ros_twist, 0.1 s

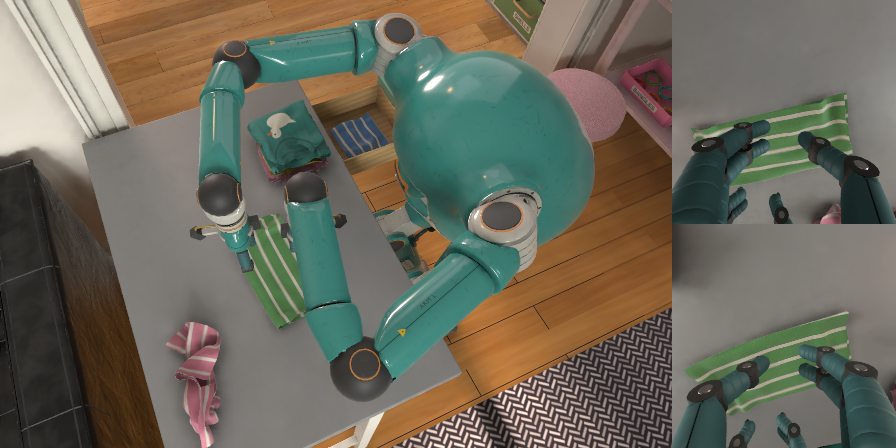R 513 15 763, -8 -2 -100, -13 -99 3, 31, tips 0 -24 145, 12 23 146, -12 23 146. L 411 59 763, 7 -1 -100, 12 99 0, 30, tips 0 24 146, 12 -23 147, -12 -23 147. Base. Camera 522 530 1740, -18 -46 -87, -94 34 2

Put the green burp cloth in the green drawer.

right_twist: {linear: {x: -0.008, y: 0.089, z: -0.041}, angular: {x: 0.00, y: 0.12, z: 0.65}}
right_gripper: {position: 0.031}
right_thumb: {thumb_x: 0.000, thumb_y: 0.000, thumb_z: 0.000}
right_index: {index_x: 0.000, index_y: 0.000, index_z: 0.000}
right_middle: {middle_x: 0.000, middle_y: 0.000, middle_z: 0.000}
left_twist: {linear: {x: 0.012, y: -0.058, z: -0.045}, angular: {x: -0.03, y: -0.10, z: 0.62}}
left_gripper: {position: 0.030}
left_thumb: {thumb_x: 0.000, thumb_y: 0.000, thumb_z: 0.000}
left_index: {index_x: 0.000, index_y: 0.000, index_z: 0.000}
left_middle: {middle_x: 0.000, middle_y: 0.000, middle_z: 0.000}
cmd_vel: {linear: {x: 0.000, y: 0.000}, angular: {z: 0.00}}
